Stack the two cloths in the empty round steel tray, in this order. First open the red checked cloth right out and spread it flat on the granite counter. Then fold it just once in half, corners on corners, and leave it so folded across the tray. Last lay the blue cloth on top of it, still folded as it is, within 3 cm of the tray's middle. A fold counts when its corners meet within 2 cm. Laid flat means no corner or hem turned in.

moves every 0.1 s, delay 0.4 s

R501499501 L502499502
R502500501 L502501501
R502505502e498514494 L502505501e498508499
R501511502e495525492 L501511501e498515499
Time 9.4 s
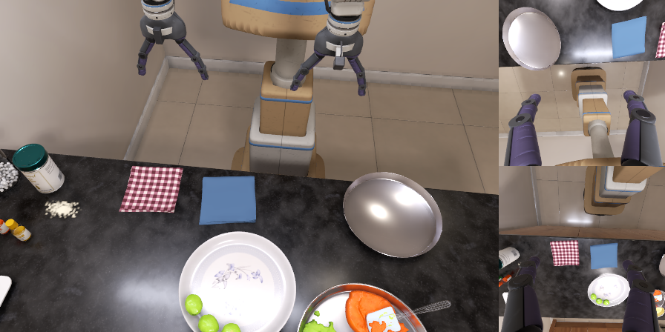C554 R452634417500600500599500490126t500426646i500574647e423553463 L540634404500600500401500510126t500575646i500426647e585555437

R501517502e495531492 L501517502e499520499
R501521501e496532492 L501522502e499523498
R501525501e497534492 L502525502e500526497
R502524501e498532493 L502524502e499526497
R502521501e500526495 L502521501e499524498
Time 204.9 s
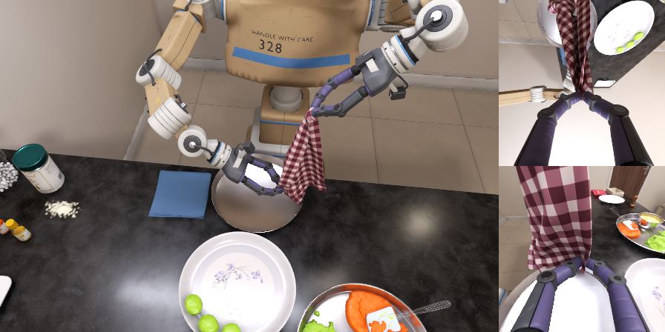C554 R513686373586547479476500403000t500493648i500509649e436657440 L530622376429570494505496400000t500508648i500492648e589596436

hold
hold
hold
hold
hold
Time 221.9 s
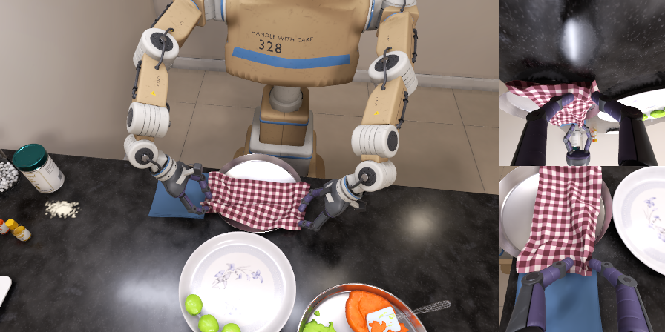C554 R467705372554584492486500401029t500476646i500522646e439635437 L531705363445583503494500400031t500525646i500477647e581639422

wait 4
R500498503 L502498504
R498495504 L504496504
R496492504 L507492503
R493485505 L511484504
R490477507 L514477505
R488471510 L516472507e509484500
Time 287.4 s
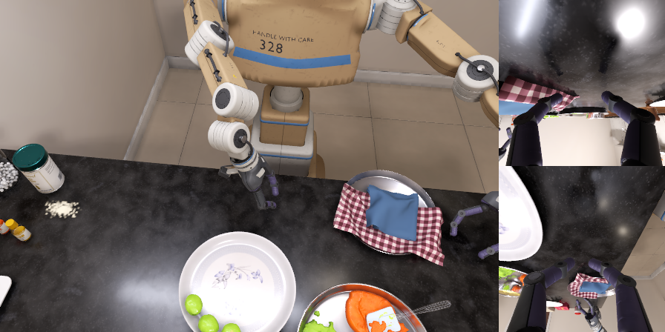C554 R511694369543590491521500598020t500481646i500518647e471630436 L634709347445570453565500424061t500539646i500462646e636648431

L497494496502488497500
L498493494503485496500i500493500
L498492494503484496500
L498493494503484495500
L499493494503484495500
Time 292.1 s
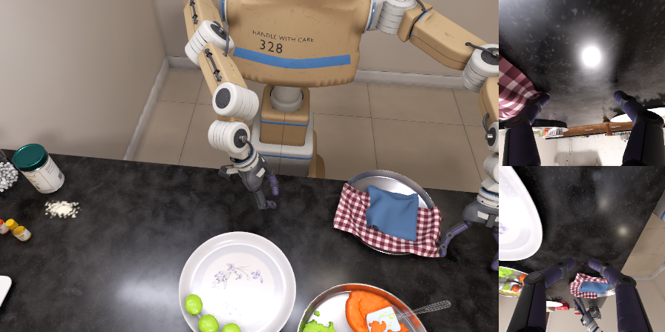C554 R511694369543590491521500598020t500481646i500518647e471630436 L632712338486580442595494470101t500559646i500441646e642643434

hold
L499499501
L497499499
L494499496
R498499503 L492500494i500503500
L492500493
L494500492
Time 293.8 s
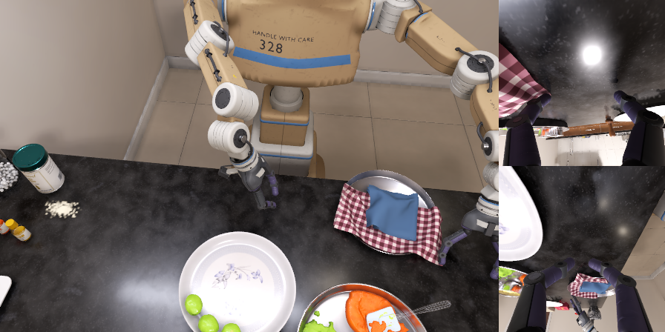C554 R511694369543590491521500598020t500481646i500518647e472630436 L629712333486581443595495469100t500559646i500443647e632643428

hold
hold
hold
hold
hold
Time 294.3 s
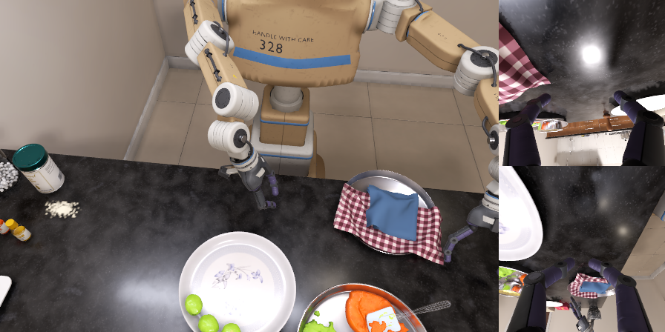C554 R511693369543590491521500598020t500481646i500518647e471630436 L630706332487581442595494469100t500559646i500442646e633640428

L498498504
hold
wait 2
L497496504t500488500i500513500
L495494504501500500500t500487500
L495493505502500500500i500512500
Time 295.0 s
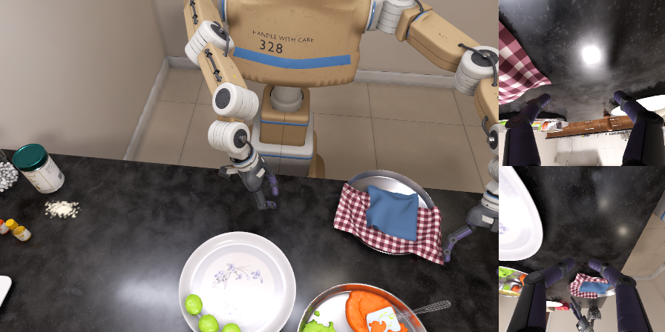C554 R511694369543590491521500598020t500481646i500518647e471630436 L630706333487581442595494469100t500559646i500442646e633640429

L494493505t500495500i500512500
L494493504502500499500i500512500
L494494505t500496500i500512500
L493495505502500500500t500493500i500512500
L493495505502500500500t500489500i500512500
L493495505502500500500t500488500i500512500
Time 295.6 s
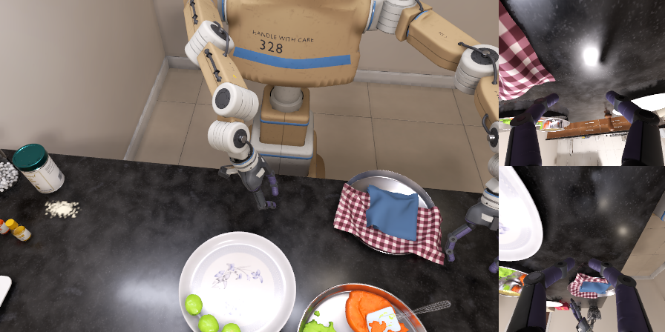C554 R511694369543590491521500598020t500481646i500518647e471630436 L628704333487582444595495469072t500546646i500457646e632639428

L493495505502500500500t500488500i500510500
L492496506503500500500t500488500i500505500
L492496506503500499500i500501500
L492497505502500499500t500494499i500511497
L492497506502500500500t500496500i500502500
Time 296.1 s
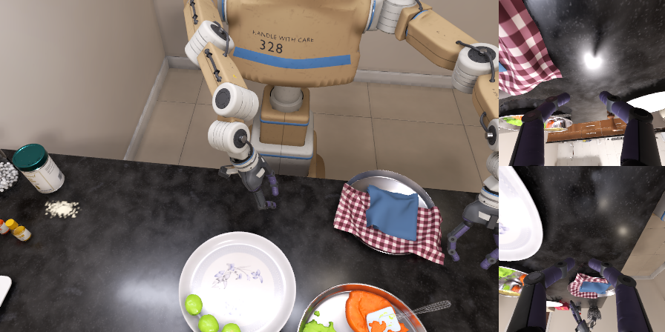C554 R511694369543590491521500598020t500481646i500518647e471630436 L626703334487584447595495469042t500534646i500475647e629637427

L492498506503500500500t500494498i500509497
L491498506503500500500t500486495i500517493
L491499506503500499500t500500501i500496501
L492500507503500499500
L492500507502500500500
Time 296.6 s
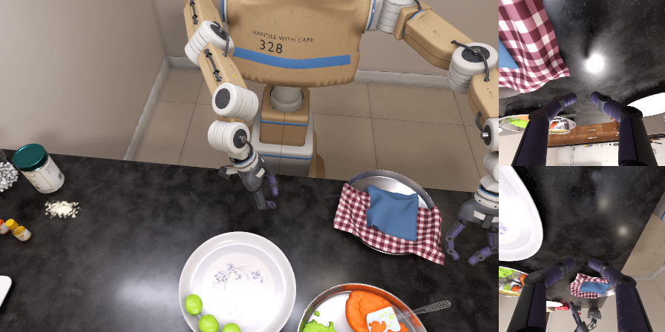C554 R511694369543590491521500598020t500481646i500518647e472630436 L622702335487586451595496469018t500521646i500485645e625635425

L492500507502500500500
L493501507502500500500
L492501506502500499500
L493502506503500499500
L493502507
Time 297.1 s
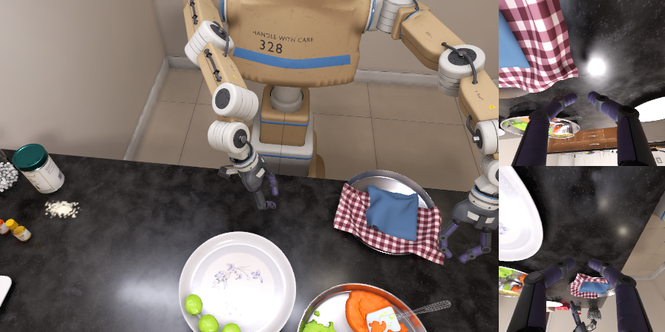C554 R511694369543590491521500598020t500481646i500518647e472630436 L618702336487589455595498468018t500518646i500484646e618635423

L493502507502500500500
L494503507502500500500
L494503506
L494503506501500500500
L495503506502500500500
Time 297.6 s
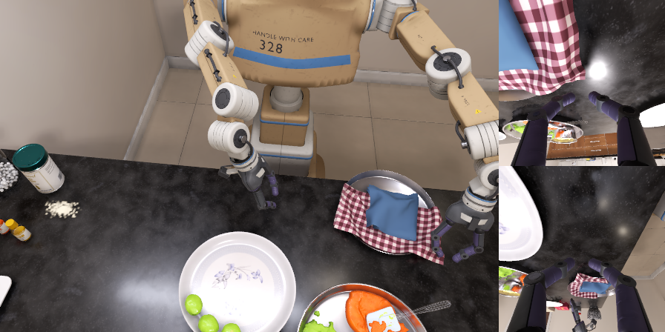C554 R511694369543590491521500598020t500481646i500518647e472630436 L615704337488591459595499468020t500519646i500482646e611636421

L495503506
hold
hold
hold
hold
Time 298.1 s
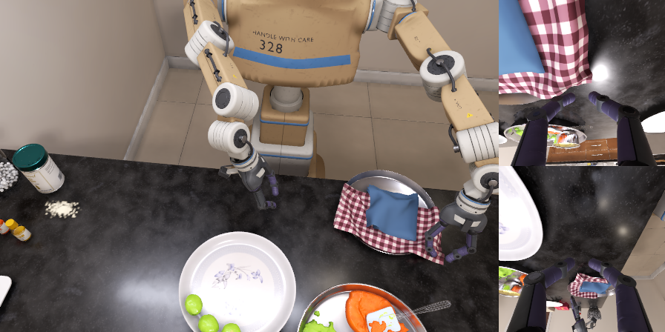C554 R511694369543590491521500598020t500481646i500518647e472630436 L613706338487592463595500468020t500519646i500482646e609638421

hold
L499498505
L499498506
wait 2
L499503505
L499508505
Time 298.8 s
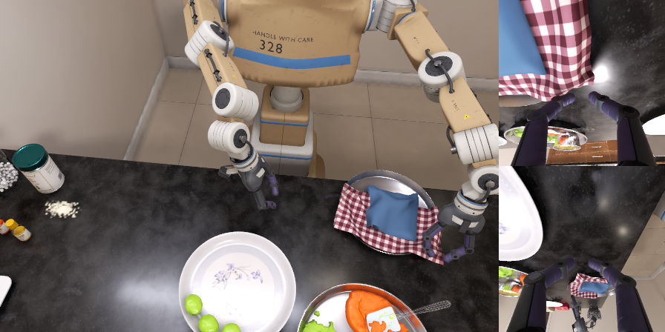C554 R511694369543590491521500598020t500481646i500518647e472630436 L612707338487592463595500468020t500519646i500482646e608638421

L499509505
L499506505
L499505505
L499505505i500499501
L498503505i500498501
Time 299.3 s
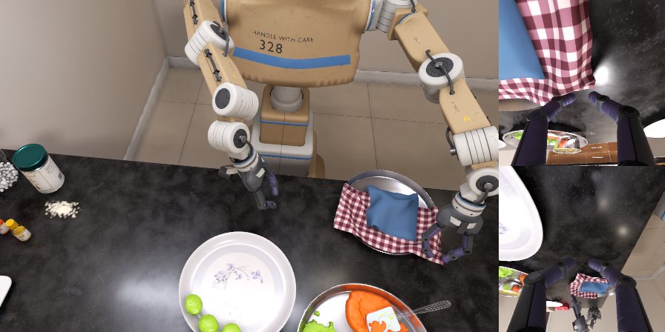C554 R511694369543590491521500598020t500481646i500518647e472630436 L612710338487592463595500468020t500519646i500482646e609639421

L498502505
Li500497501
hold
Li500497501
Li500497501
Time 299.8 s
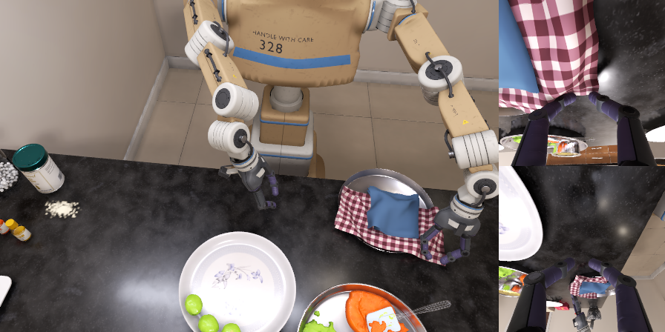C554 R511694369543590491521500598020t500481646i500518647e472630436 L612712338487592463595501468018t500519646i500484646e609641421

Li500496501
hold
hold
Li500497500
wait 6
Lt500501499
hold
hold
Lt500500501
Lt500498500i500504499
Lt500495499i500509497
Lt500493497i500512496
Lt500495499i500507498
Lt500504502i500493503
Li500490503
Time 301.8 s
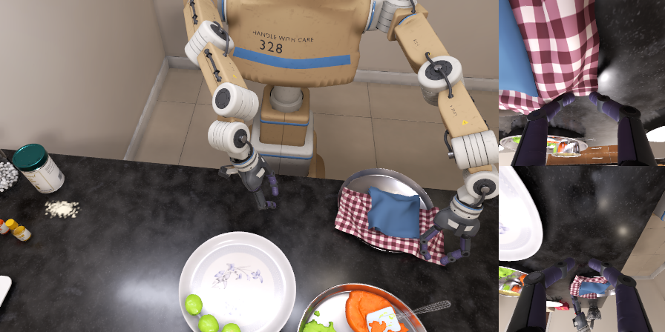C554 R511694369543590491521500598020t500481646i500518647e472630436 L612712338487592463595500468020t500519646i500482646e609641421

hold
hold
Lt500502500
Lt500499500i500500501
L499499505t500495500i500504500
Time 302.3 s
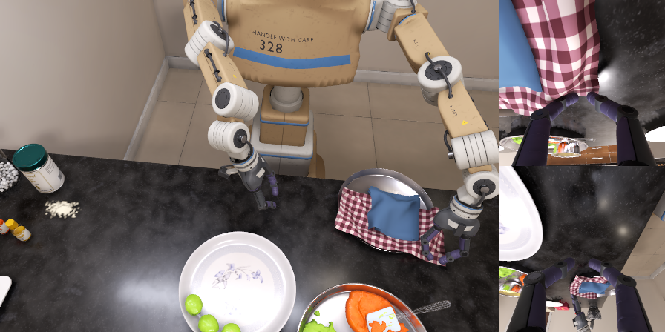C554 R511694369543590491521500598020t500481646i500518647e472630436 L612712338487592463595500468015t500517646i500485646e609641421

hold
L498500505t500495500i500505500
Lt500495500i500505500
Lt500495500i500505500
Lt500494500i500505500
L497500505t500494500i500505500
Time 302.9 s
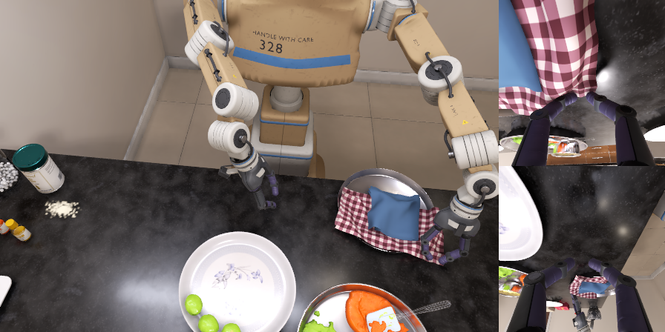C554 R511694369543590491521500598020t500481646i500518647e472630436 L612712338487592463595500468012t500514646i500486646e609641421

L496500506t500494500i500505500
Lt500494500i500505500
Lt500492499i500507499
L496501505i500508499
Lt500489495i500513494
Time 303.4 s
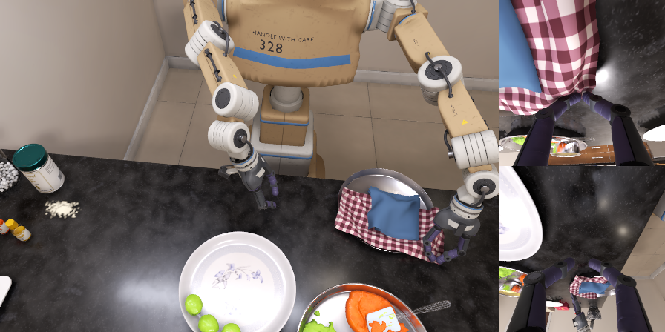C554 R511694369543590491521500598020t500481646i500518647e472630436 L612712338488592463595500468000t500508647i500492647e609641421

L496502505t500478488i500528484
Lt500470481i500539472
Lt500469480i500541470
hold
Lt500473483i500538473
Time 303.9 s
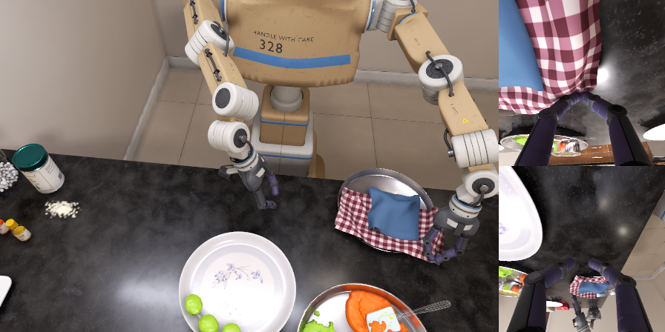C554 R511694369543590491521500598020t500481646i500518647e472630436 L612712338488592463595500468000t500507648i500492649e609641421

L498500505
hold
L498500505t500472482i500539472
hold
hold
L498498505
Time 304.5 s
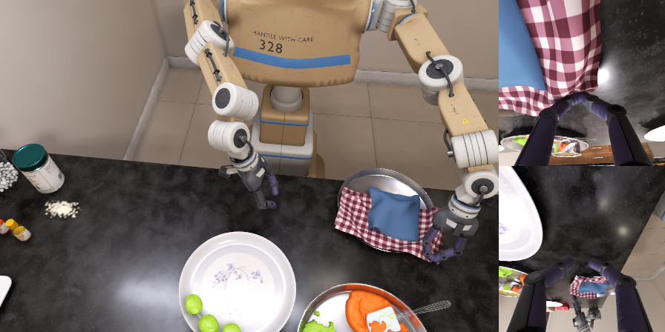C554 R511694369543590491521500598020t500481646i500518647e472630436 L611712339487592463595500468000t500504646i500495647e609641421

L498495505
L499491504
L501487505t500477487i500533479
L501484506t500481490i500527484
L501484506t500479488i500531481
L500488506t500476486i500534478
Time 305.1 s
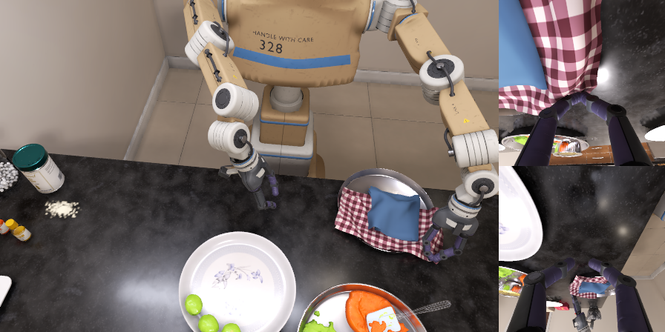C554 R511694369543590491521500598020t500481646i500518647e472630436 L611711339487592463595500468000t500504646i500494648e609641421

Lt500474484i500537475
Lt500501499i500502499
hold
Li500502499
Lt500490495i500514492
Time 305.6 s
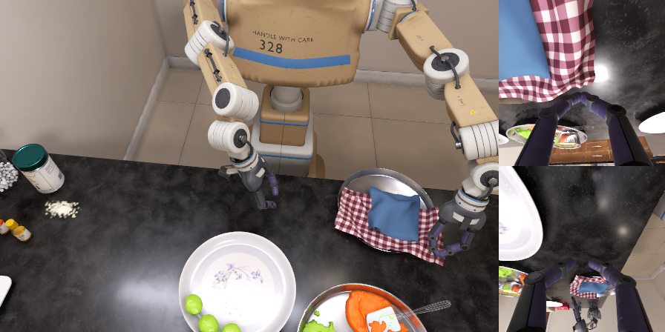C554 R511694369543590491521500598020t500481646i500518647e472629436 L612705339487592463595500468000t500504647i500494648e610637421

Lt500491495i500513493
Lt500495498i500507497
Lt500497499i500506498
L498499504t500500499i500502498
L498499504500499499500t500508499i500494499
L498500503501498499500t500515500i500485500
L497501503501497500500t500514500i500485500
L497502503501497500500
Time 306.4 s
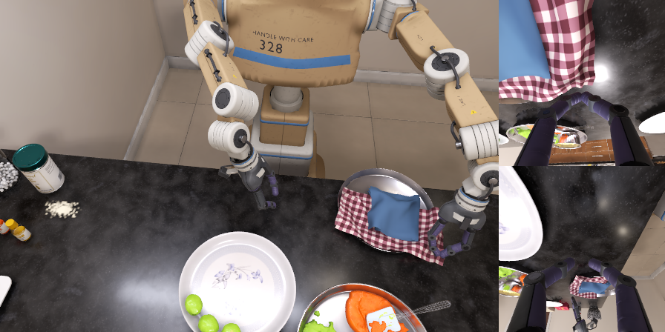C554 R511694369543590491521500598020t500481646i500518647e472630436 L612705339487592463595500468000t500506646i500494647e610637421

L497502503501497499500t500503500
L498501502500497499500
L497500503500498500500
L498499504t500499500i500501500
L499498504
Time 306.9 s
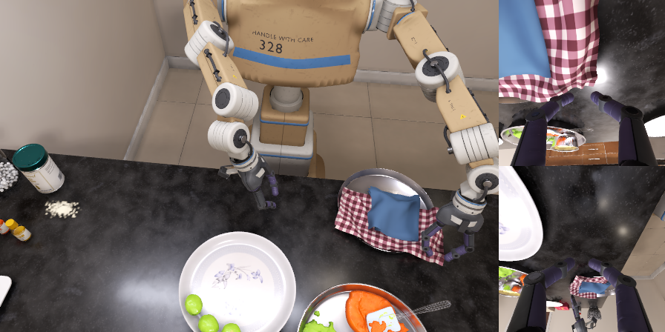C554 R511694369543590491521500598020t500481646i500518647e472630436 L612707338489593464596500472026t500522646i500479646e607638420

hold
hold
hold
L499503505
L499507505
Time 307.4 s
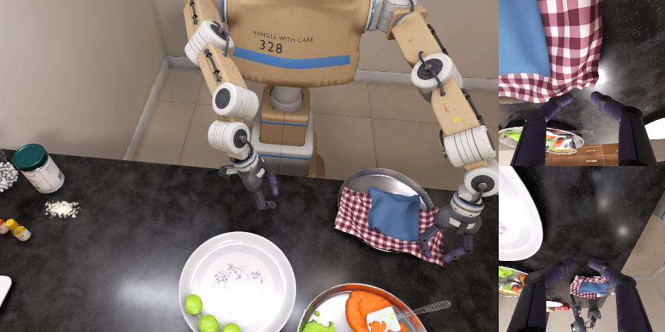C554 R511694369543590491521500598020t500481646i500518647e472630436 L611707338490593465597500474026t500522646i500479646e605639420

L499508505
L499506505
L499505505
L499503504
hold
hold
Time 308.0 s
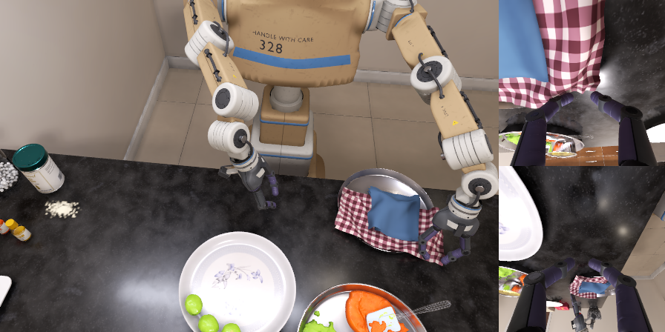C554 R511694369543590491521500598020t500481646i500518647e472630436 L611711338490593465597500474026t500522646i500479646e605641420

L499499505
hold
Li500499500
Lt500496500i500504500
hold
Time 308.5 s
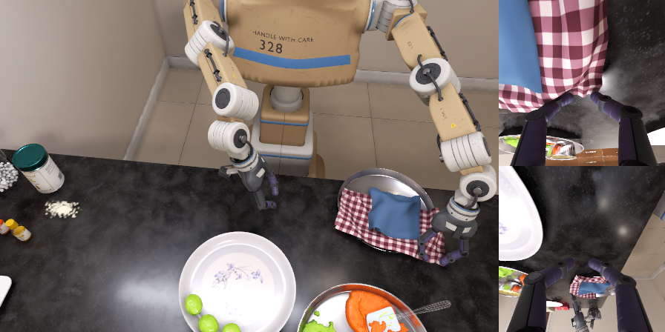C554 R511694369543590491521500598020t500481646i500518647e472630436 L611712338490593465597500474025t500522646i500480646e605642420

L498500505t500495500i500504500
Lt500495500i500504500
Lt500495500i500504500
Lt500495500i500504500
Lt500495500i500504500
L498500505t500494499i500504500
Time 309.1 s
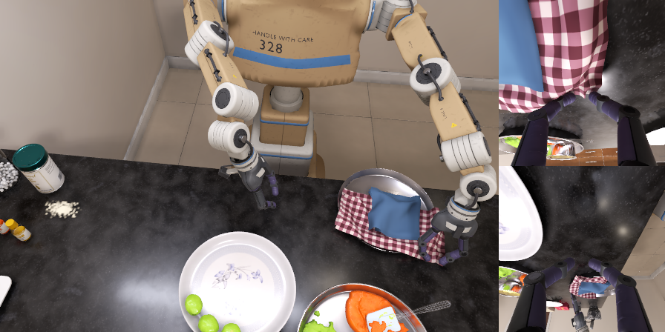C554 R511694369543590491521500598020t500481646i500518647e472630436 L611712338490593465597500474019t500519646i500483646e606642420

Lt500494499i500505500
Lt500494500i500505500
Lt500495500i500505500
Lt500495500i500505500
Lt500494500i500506500
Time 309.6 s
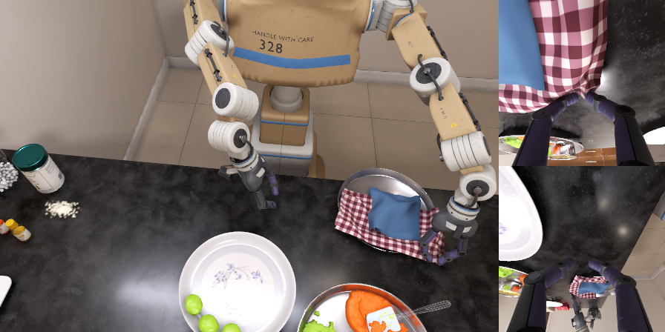C554 R511694369543590491521500598020t500481646i500518647e472630436 L611712338491593464597500474008t500513646i500488646e605642420

Lt500493499i500507499
Lt500496499i500503499
Lt500486493i500519491
Lt500477487i500532480
Lt500470481i500541471
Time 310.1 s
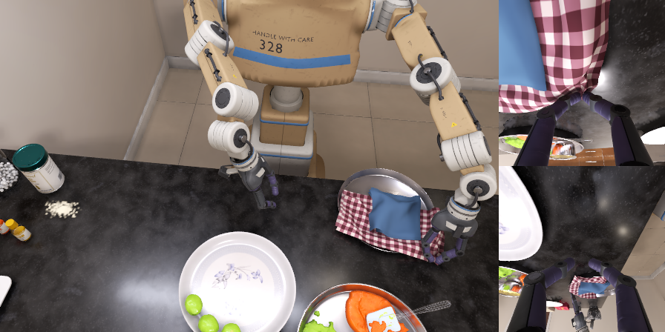C554 R511694369543590491521500598020t500481646i500518647e472630436 L611712338491593464597500474000t500509647i500492648e606642420

hold
Lt500471482
L497501505
hold
L496501505
hold
L496501505
hold
L496501505
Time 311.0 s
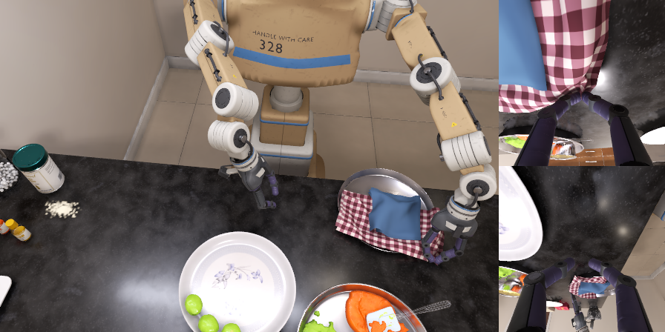C554 R511694369543590491521500598020t500481646i500518647e472630436 L611712338491593464597500474000t500507647i500493647e606642420

hold
L496501505
hold
L496501506
hold
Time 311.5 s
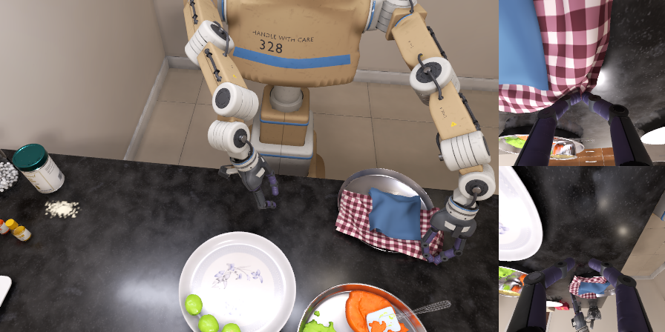C554 R511694369543590491521500598020t500481646i500518647e472630436 L611712338491593464597500474000t500507647i500493647e605642420

hold
hold
hold
hold
hold
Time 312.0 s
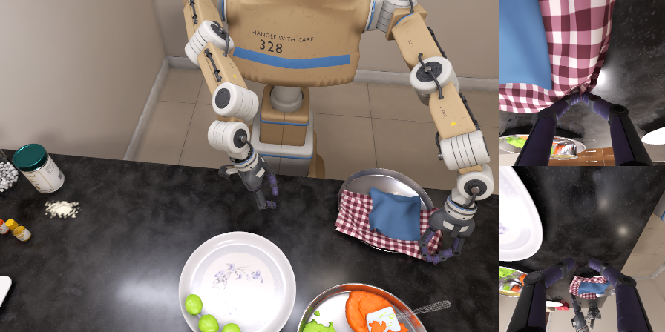C554 R511694369543590491521500598020t500481646i500518647e472630436 L610712338491593464597500474000t500507647i500493647e605642420

hold
L498497505
L498493505
L499488504t500473484i500537475
L499485505t500479489i500530483
L499484507t500484493i500522489
L500484509
L500487511500499500500t500484492
L499488513
L499490515501500500500e520489504
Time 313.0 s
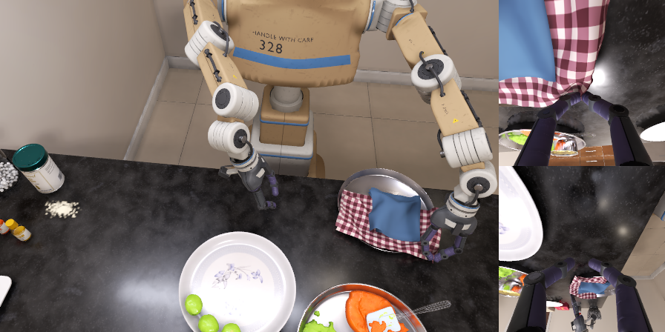C554 R511694369543590491521500598020t500481646i500518647e472630436 L610708338490593465597500474000t500507647i500493648e605639420

L499489516e527489505
L500490515500501500500e523495505
L499492512
L498495508500500500500
hold
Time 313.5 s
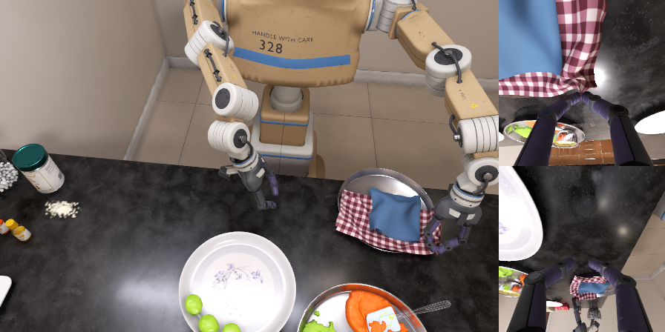C554 R511694369543590491521500598020t500481646i500518647e472629436 L610702341491593465597500475000t500507647i500492648e612633421

hold
hold
hold
hold
L499499503
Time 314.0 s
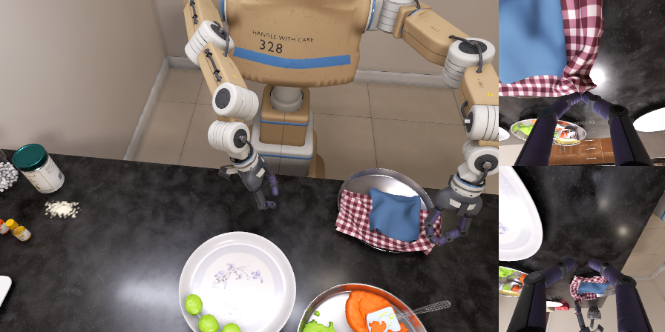C554 R511694369543590491521500598020t500481646i500518647e472630436 L610699345491593465597500475000t500507647i500492648e620631424

hold
L499499503
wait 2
L498499504499503501500
L498498504497507502500
L498498505495511503500
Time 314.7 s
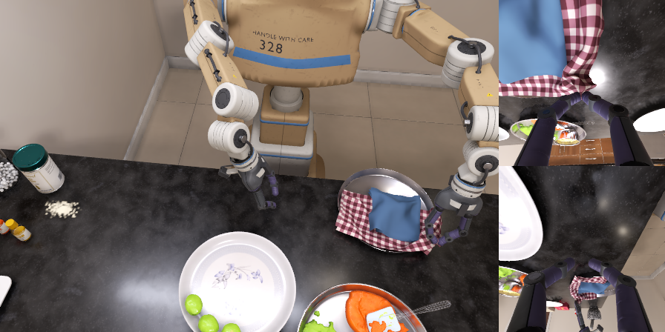C554 R511694369543590491521500598020t500481646i500518647e472630436 L610699345491593465597500475000t500507647i500492648e620631424

L498498505495513504500
L497498504495514505500t500483491i500525487
L497498503494514504500t500484492i500523488
L497498504494514504500
L497497504494514505500
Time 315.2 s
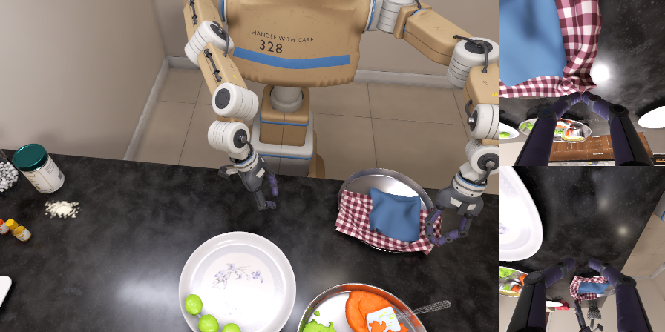C554 R511694369543590491521500598020t500481646i500518647e472630436 L610699345485591462594501466000t500507647i500492648e626632426

L497497503494514505500
L497498503494514504500
L497498503495514504500
L497498503495514505500
L497498504494514505500
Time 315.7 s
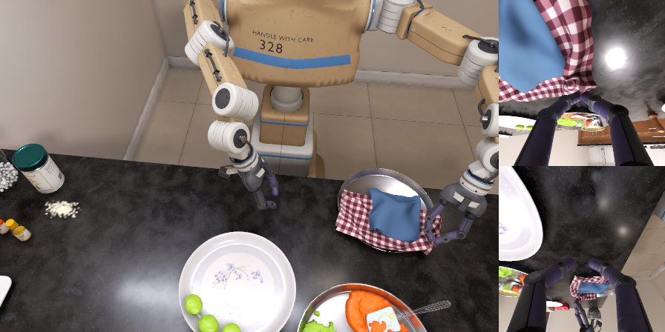C554 R511694369543590491521500598020t500481646i500518647e471630436 L608699346468586459582503443000t500507647i500492648e634634429

L497498504494513504500
L498499503496511503500
L497498503497509503500
hold
L498498504499501500500
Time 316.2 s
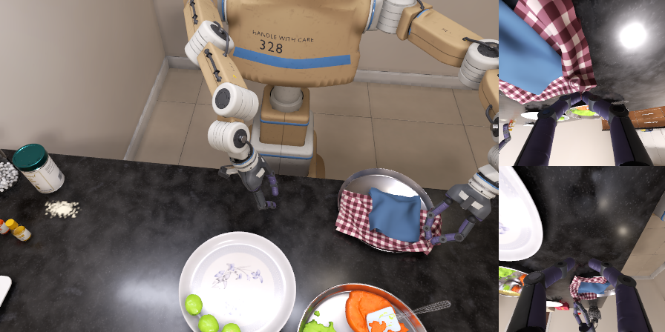C554 R511694369543590491521500598020t500481646i500518647e471630436 L607698346451578461564502423000t500507647i500492648e635636430

hold
L499499503
hold
hold
L496498505501497499500
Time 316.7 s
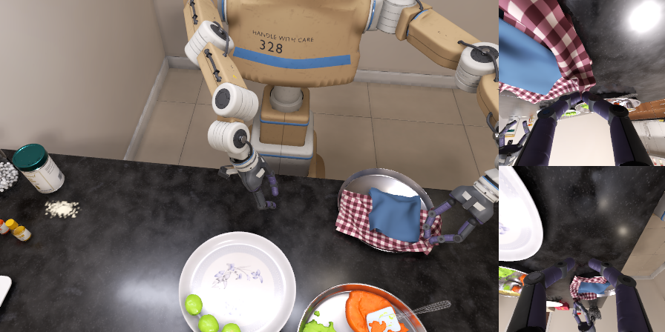C554 R511694369543590491521500598020t500481646i500518647e471630436 L606698346443574465553500415000t500507647i500492648e632637428

L495496508502494498500
L495494510503491496500
L494493510503489495500t500483491i500525487
L493494510504488495500t500480490i500528484
L493495510504488495500t500478488i500532481
